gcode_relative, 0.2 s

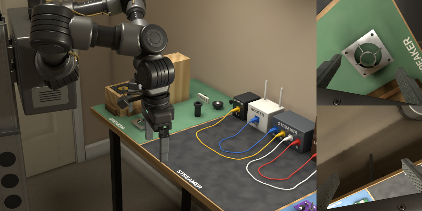R 259 -627 1073, 0 0 -100, 0 100 0, 110. L 412 -20 864, 0 0 -100, -83 56 0, 95. Camera -123 -1767 1782, 29 85 -44, 95 -32 0

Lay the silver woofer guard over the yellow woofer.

T2 G91 G1 X-0.1 Y0.2 Z-0.6
